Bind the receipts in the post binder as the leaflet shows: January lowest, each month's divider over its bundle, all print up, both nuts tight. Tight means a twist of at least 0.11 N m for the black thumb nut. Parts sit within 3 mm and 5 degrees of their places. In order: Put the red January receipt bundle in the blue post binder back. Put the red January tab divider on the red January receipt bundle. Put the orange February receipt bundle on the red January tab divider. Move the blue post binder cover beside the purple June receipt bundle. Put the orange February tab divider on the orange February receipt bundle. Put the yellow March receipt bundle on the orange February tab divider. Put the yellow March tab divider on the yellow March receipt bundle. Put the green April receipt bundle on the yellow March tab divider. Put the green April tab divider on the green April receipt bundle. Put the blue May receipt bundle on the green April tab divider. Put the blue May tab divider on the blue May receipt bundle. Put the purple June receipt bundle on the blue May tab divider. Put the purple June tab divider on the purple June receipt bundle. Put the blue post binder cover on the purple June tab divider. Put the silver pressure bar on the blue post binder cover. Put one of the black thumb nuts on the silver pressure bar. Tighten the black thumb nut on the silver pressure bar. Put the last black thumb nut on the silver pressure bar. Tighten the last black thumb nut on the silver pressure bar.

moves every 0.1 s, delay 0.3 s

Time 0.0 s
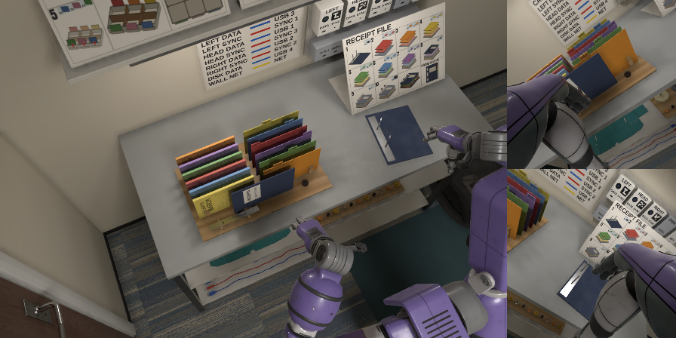C562 R622789416500600500459500591096t515488623i521606624m504606625r487607622e693781411 L529805355500600500541500409096t515512623i521394624m504394625r487393622e515797273

hold
R500497500 L500497500
R500490499e502487497 L500490500e499486497
R500481499e503475494 L500481500e498475494
R500474499501500500500e503469493 L500475499501500500500e498467493
R500473500e501471495 L500473499e497463493
R500477500e500476497 L500477500e498468494
R500479500e500478496 L500479501e499473496
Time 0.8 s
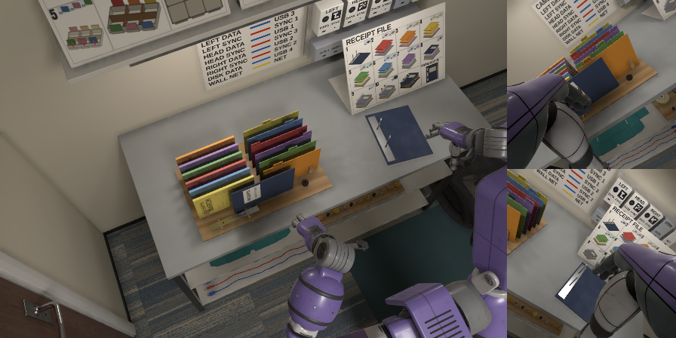C562 R622783416500600500459500591096t515488623i521606624m504606625r487607622e694776411 L529800355500600501541501409096t515512623i521394624m504394625r487393622e515791272

R500480501e501477495 L500480501e499473495
R500485501e502479494 L500484500e500478496
R500493501e502487495 L500492500499500500500e500486498
R500500501499500500500 Le500494499
hold
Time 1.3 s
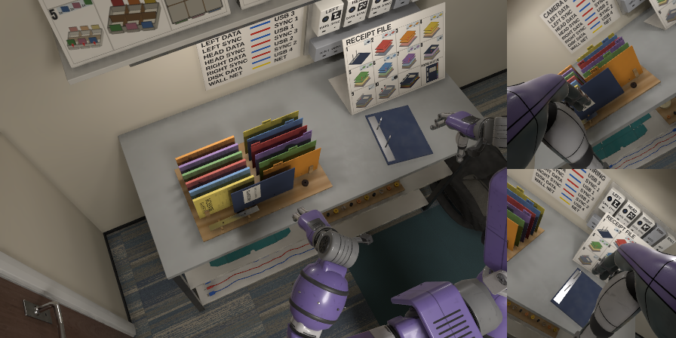C562 R622771416500600501459499591096t515488623i521606624m504606625r487607622e696762409 L529788355499600501541501409096t515512623i521394624m504394625r487393622e515774269

L500500500
R500498499
hold
B501501500
B502504499
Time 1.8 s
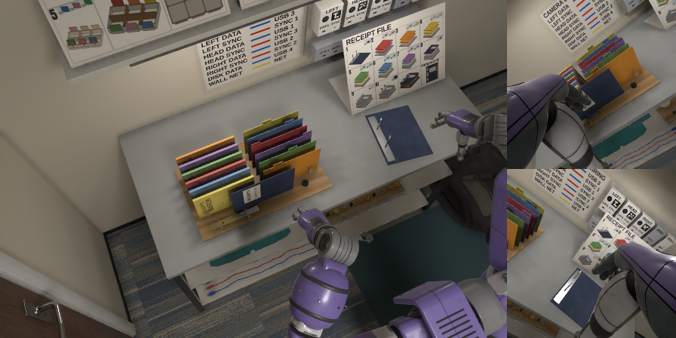C562 R622770416500600500459500591096t515488623i521606624m504606625r487607622e697759408 L529787355500600500541500409096t515512623i521394624m504394625r487393622e516770268

B505508498
B507512498
L499500501 B509516497
B512519496
B514522496
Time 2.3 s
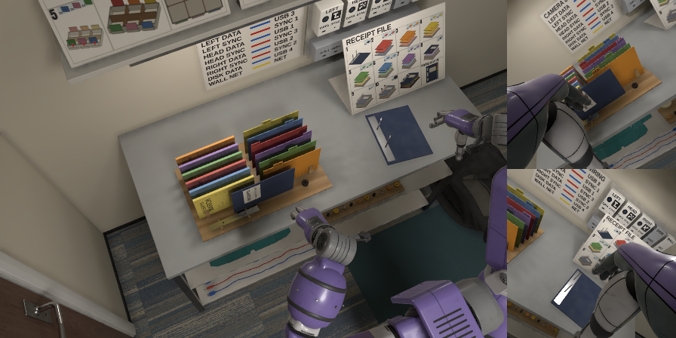C562 R620770416500600500459500591096t515488623i521606624m504606625r487607622e695759408 L527787356500600500541500409096t515512623i521394624m504394625r487393622e514770269

B516526495
B517528495
B519531494
B520533494
B521536493
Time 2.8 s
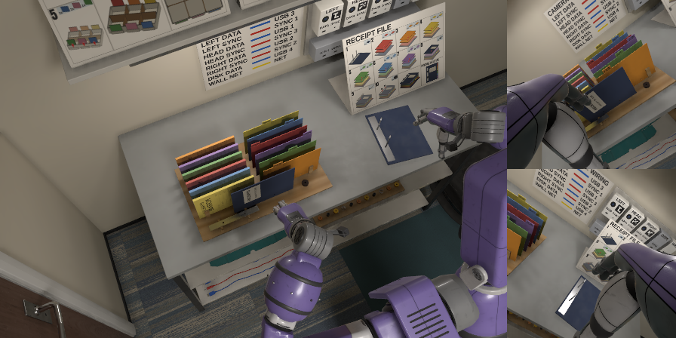C562 R609770418500600500460500592096t515488623i521606624m504606625r487607622e684759409 L514787359500600500539500408096t515512623i521394624m504394625r487393622e501770272

B522537493
B522538492
B523539492
B524539492
B524538493
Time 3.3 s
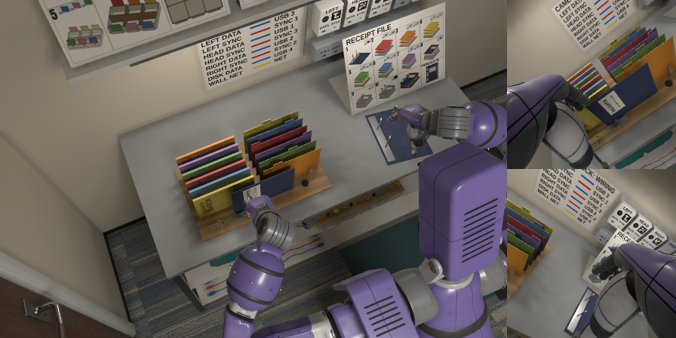C562 R590770421500600500463500593096t515488623i521606624m504606625r487607622e666759410 L494787365500600500537500407096t515512623i521394624m504394625r487393622e480770278

B524539493
B524539492
B523538492
B522536493
B520534494
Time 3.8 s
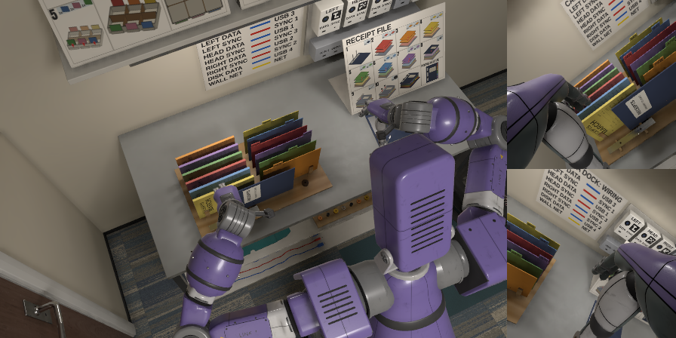C562 R570770426500600500465500594096t515488623i521606624m504606625r487607622e645759413 L472787372500600500535500406096t515512623i521394624m504394625r487393622e455770286

B519532494
B518530494
B516527495
B514524495
B512521496
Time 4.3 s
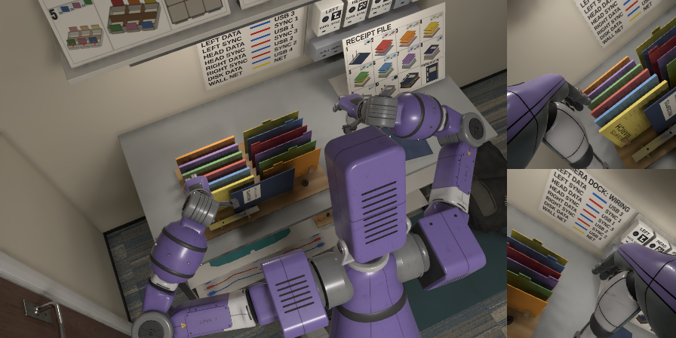C562 R551770430500600500468500595096t515488623i521606624m504606625r487607622e626759415 L453787379500600500532500405096t515512623i521394624m504394625r487393622e433770293

B511517497
B508513497
B506509498
B503506499
hold
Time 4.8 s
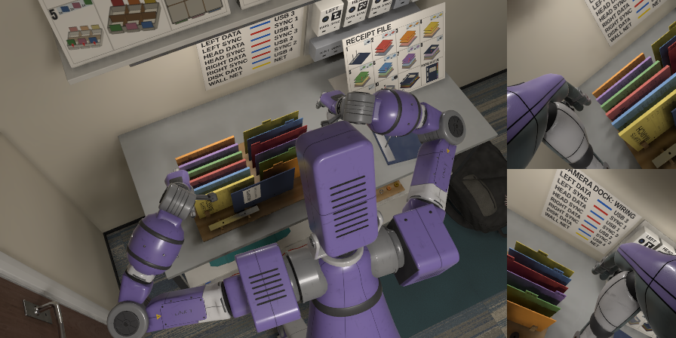C562 R540770433500600500469500595096t515488623i521606624m504606625r487607622e614759417 L441787384500600500531500405096t515512623i521394624m504394625r487393622e419770298

hold
hold
hold
hold
hold
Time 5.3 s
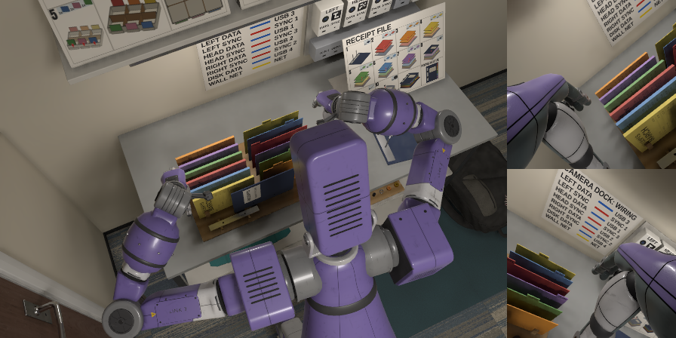C562 R538770434500600500469500595096t515488623i521606624m504606625r487607622e611759417 L439787384500600500530500405096t515512623i521394624m504394625r487393622e416770299

hold
hold
E492510
E474535
E452566
E437588
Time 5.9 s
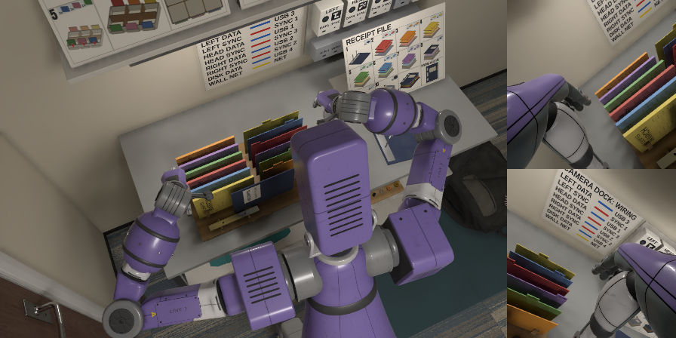C562 R538770434500600500469500595096t515488623i521606624m504606625r487607622e611759417 L439787384500600500530500405096t515512623i521394624m504394625r487393622e416770299

E436589
E451567
hold
hold
hold
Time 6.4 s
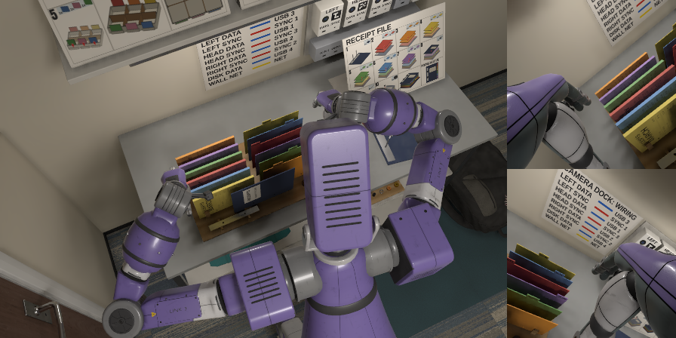C562 R538770434500600500469500595096t515488623i521606624m504606625r487607622e611759417 L439787384500600500530500405096t515512623i521394624m504394625r487393622e416770299

hold
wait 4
Ri501500500r500489501
Ri502500500m501500500r500458494
Rm502500500r502436467
Ri502500500r503448447
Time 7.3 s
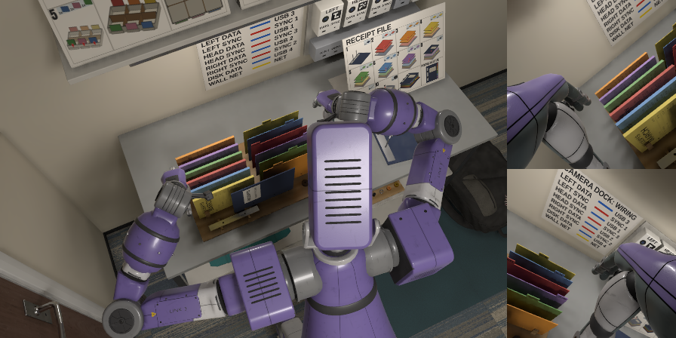C562 R538770434500600500469500595096t515488623i521606624m504606625r487606622e611759417 L439787384500600500530500405096t515512623i521394624m504394625r487393622e416770299

Rr502477457
Rr501496478
Rr500499493
Ri500498501r500500495
R492503499500500501500t500506501i500491501m500494500r500501496e498498501 L494499495500503500500
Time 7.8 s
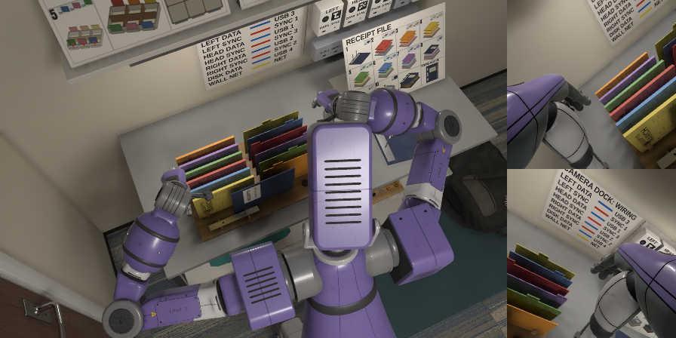C562 R538770434500600500469500595096t515488623i524605624m506606625r490540573e611759417 L439787384500600500530500405096t515512623i521394624m504394625r487393622e416770299

R480509497500499502500t500511501i500486501m500488500e493492502 L484499486500509500500
R466515495501498503500t500511501i500488500m500488500e489486503 L474500473500514500500
R457521493501498504500t500513500i500490499m500488500e481487505 L469501460499518500500e516549489
R452524492501498505500t500513500i500489500m500488500e472496509 L471500451499519500500e516531477
R451525492501498506500t500513500i500488500m500488500 L479500447499518500500e515519472
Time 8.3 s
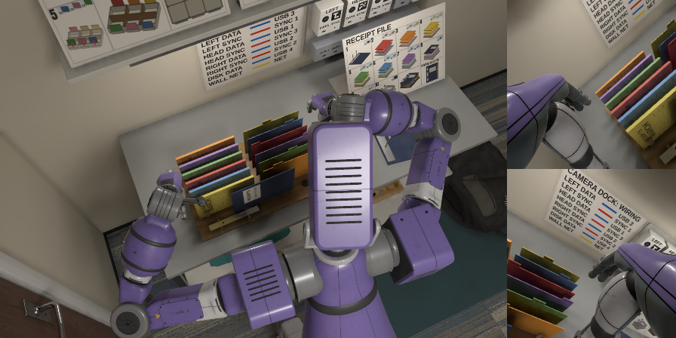C562 R533773433498600500469499595085t515496624i524594626m506598625r490540566e610757418 L435786380500600501522501403096t515512623i521394624m504394625r487393622e417780301

R450526492501497506500t500513500i500487500m501488500 L487499444499517500500e514512470
R451526492501497506500t500511500i500488500m501488500 L494499443499515500500e515509468
R452526493501498506500t500510500i500488500m500488500 L498499449499512501500e514504470
R451526493501498506500t500509500i500488500m500488500 L500499459499510501500e512500473
R450526493501497505500t500509500i500495500m500488500 L500499474499506500500e507497481
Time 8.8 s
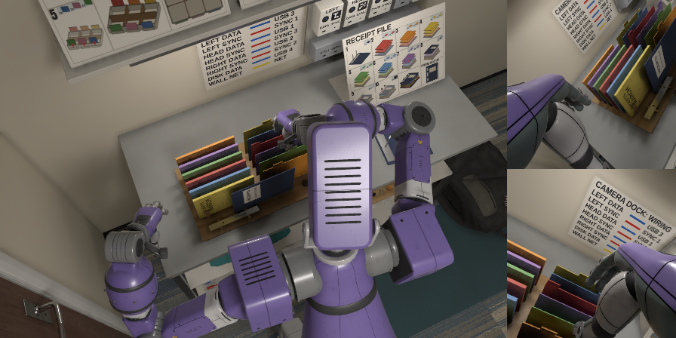C562 R507786428490599501465495593048t515515624i524576625m506580625r490540566e594757422 L424786353500600501490501400096t515512623i521394624m504394625r487393622e426798291

R450525493501497505500t500510500i500495500m500495500 L500500489
R450525494501498506500t500506500i500497500m500495500 L500500497499501500500
R451525494501498506500t501509498i499492499m500495498r500500499 L500500500
R451527495501498506500t500501500i500498500m500497500r500499500
R453528495501498506500t500505499i500497499m500497499r500500499
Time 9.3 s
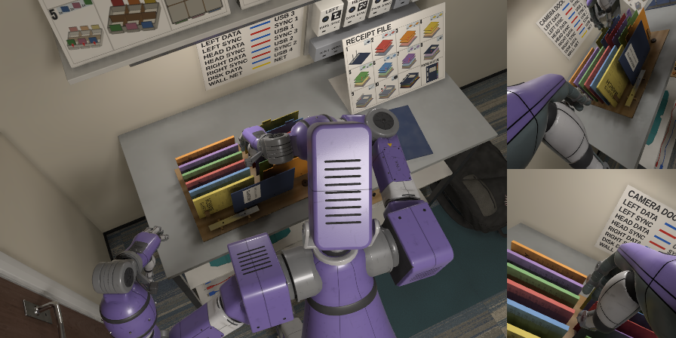C562 R480799423480598501461491592020t515529624i524564626m506564625r490540566e573765422 L425786338500600501479501402096t515512623i521394624m504394625r487393622e432800280

R463529496501498505500t501516495i499493497m499493497r500500498
R479528499t500502500i500499500m500499500r500501500
R491522500t499496501i500504501m500503501r500500501
Rt499490503
hold
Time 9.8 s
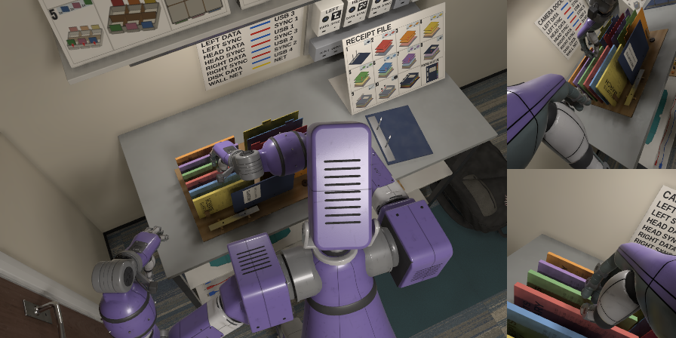C562 R457814420472596501459487590000t516541622i523555623m506556623r490540564e555774417 L425786338500600500478500402096t515512623i521394624m504394625r487393622e431800280

R500500500
Rt500501500
R500504501t500503500m500499500
R500511501501500501500t501510498i500496499m500496499r500500499
R500515501t500503499i500499500m500499500r500500501
R500515500t501509497i499495499m500496498r500500498
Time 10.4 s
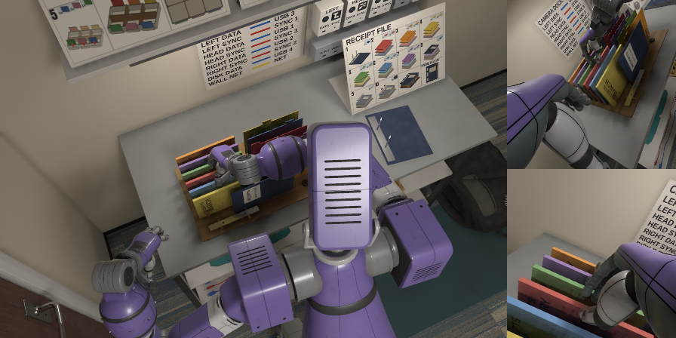C562 R456818420471596501459486590013t515533624i523561625m506561625r490540566e554777416 L425786338500600500478500402096t515512623i521394624m504394625r487393622e431800280

R500511500t499495501i500500501m500500501r500500501
Rt499494501m500501501
Rt499493502m500502502r500500501
Rm500503501
Ri500498499m500502501
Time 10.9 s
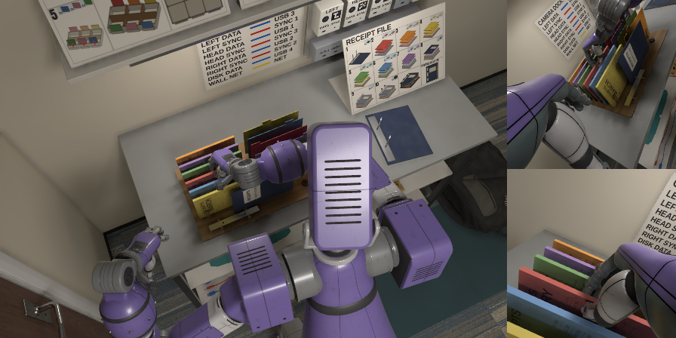C562 R456823420470595502459485590005t516538623i523559625m506558624r490540565e554780415 L425786338500600500478500402096t515512623i521394624m504394625r487393622e431800280

Rt500505500i500494500m500497501
hold
Rt500506500i500495500m500496500
Rt501507498i499496498m500497498
Rt502517493i498491496m499493495r500500497
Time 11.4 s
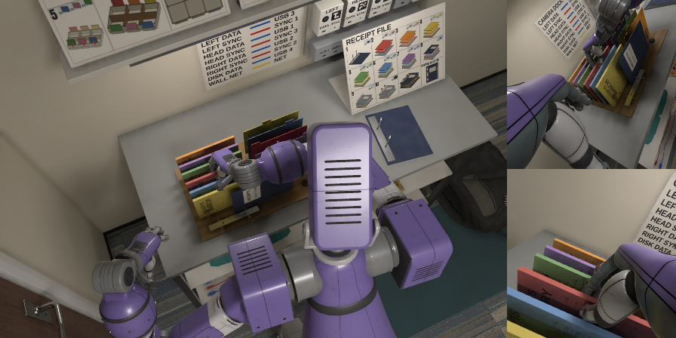C562 R456824420470595502459485590006t515535625i524556626m506556625r490540566e554781415 L425786338500600500478500402096t515512623i521394624m504394625r487393622e431800280

Rt503527488i497487494m499488493
Rt503528487i497485494m499487493r500500497
Rr500500497
R500493501498500499500
R499483501496500498500r500500497
R499471502493500497500i496485493r500501497
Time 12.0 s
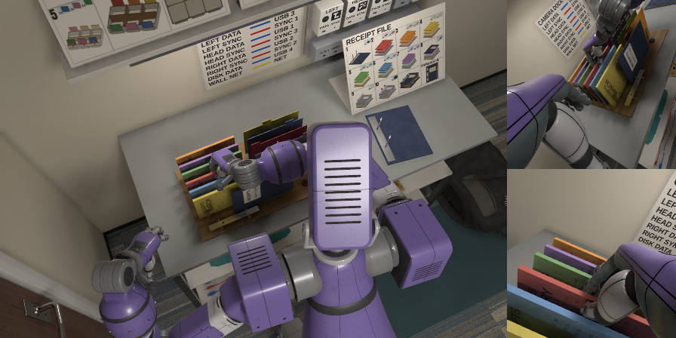C562 R456824420470596502459485590002t515538624i524555626m507555625r490540563e554781415 L425786338500600500478500402096t515512623i521394624m504394625r487393622e431800280

R499461502491500496500
R499456502493501497500r500501497
R499453500496502499500
R500452500499504500500e496462499
R500451500500506500500t504528487i495488494r500501499e495448496
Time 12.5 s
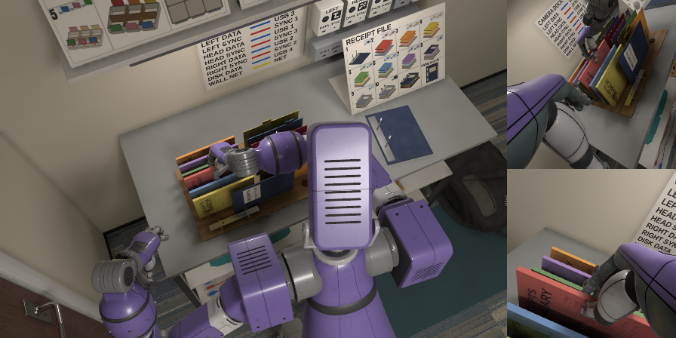C562 R456814420475597493459496591002t515537624i525554625m507555625r490541559e553774416 L425786338500600500478500402096t515512623i521394624m504394625r487393622e431800280

R500451500500508499500e495442492
R500452499500510500500e493444486
R500460499500511500500e493460486
R501472499500512500500e491473487
R500482500500509500500e493482490
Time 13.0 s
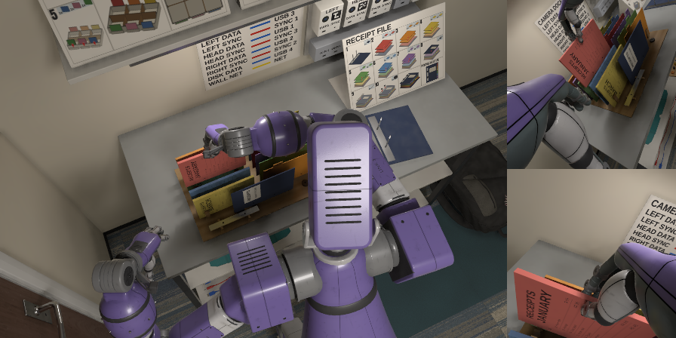C562 R455788420476597492467499594002t515538624i523554625m507555625r490542556e550751414 L425786338500600500478500402096t515512623i521394624m504394625r487393622e432799280

hold
hold
hold
hold
B500497500
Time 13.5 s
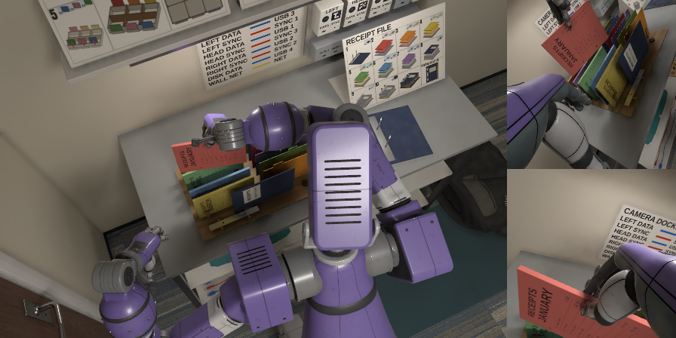C562 R455775420474597496483500598002t515538624i523555625m507555625r490542556e547738408 L425786338500600500478500402096t515512623i521394624m504394625r487393622e432800280

B501492500
B502486500
B503481501
R502499501 B503476501
B503472501
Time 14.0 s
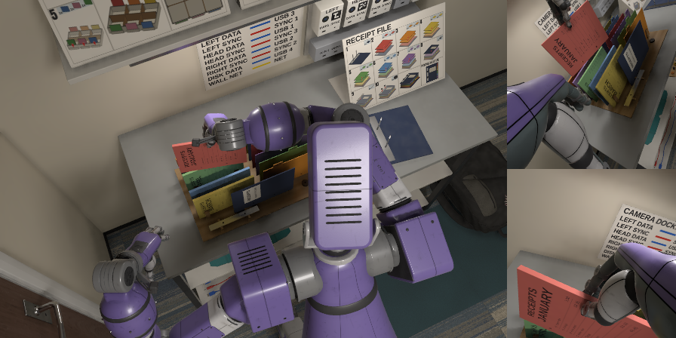C562 R456776420475597496483499598002t515538624i523555625m507555625r490542556e548738409 L425786338500600500478500402096t515512623i521394624m504394625r487393622e433800280

B503469501
R502499500 B504467501
B505464501
B505463501
B505462501
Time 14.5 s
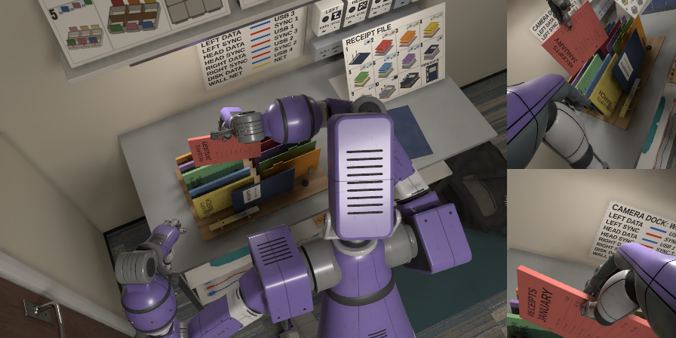C562 R468775426475597496482499598002t515538624i523555625m507555625r490542556e560738414 L438786344500600500479500402096t515512623i521394624m504394625r487393622e445800285

B504463500
B504465500
Ri498486495m498486493r500501500 B504467501
B504469501
B504473501
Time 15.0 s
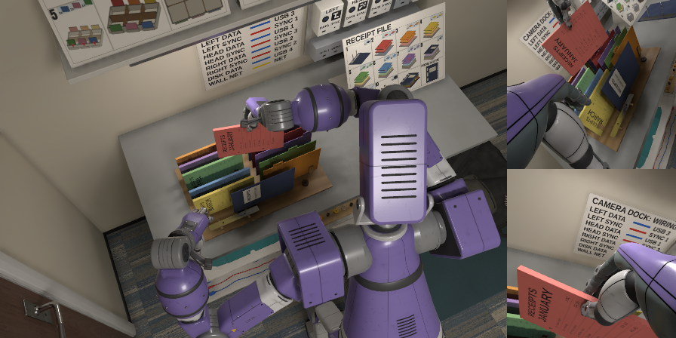C562 R486775434474597496482499598002t515538624i523555625m507555625r490542556e578738423 L456786352500600500479500402096t515512623i521394624m504394625r487393622e463800294

B503477501
B502482501
B501487500
B501492500
hold
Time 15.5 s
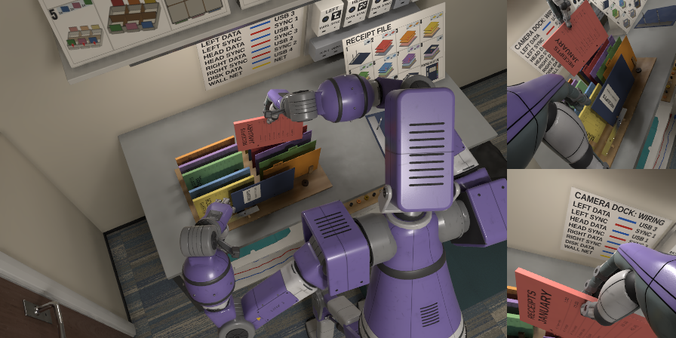C562 R500775441474597496482499598002t515538624i523554626m509555625r490543556e591738429 L470786359500600500479500402096t515512623i521394624m504394625r487393622e477800300

hold
hold
hold
hold
Rt505528488i498488495m496485492
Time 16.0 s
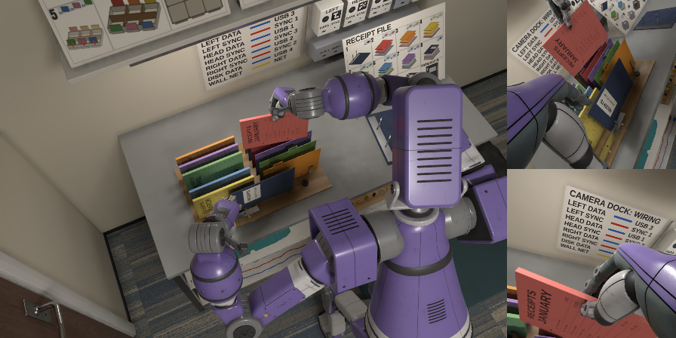C562 R503775442474597496482499598002t515537624i523554626m509555625r490543556e595738431 L473786360500600500479500402096t515512623i521394624m504394625r487393622e481800302

hold
hold
R514501501497503500500
R529502502493506500500
R542504504489509500500
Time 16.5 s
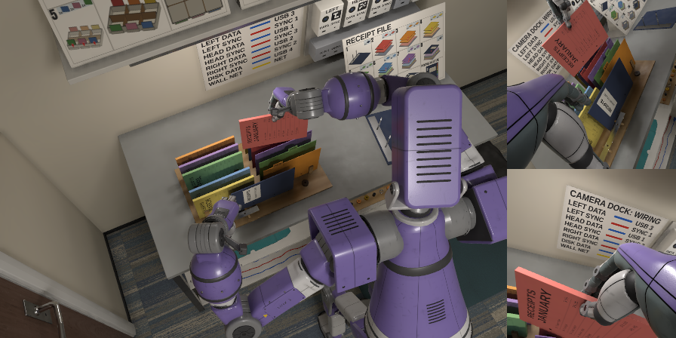C562 R503775442475597496482499598002t516537624i524554626m509554625r490543556e595738431 L473786360500600500479500402096t515512623i521394624m504394625r487393622e480800301

R551505504487511499500
R555505504486512499500
R556505504485512500500
R557505503484513501500
R558506502484514502500
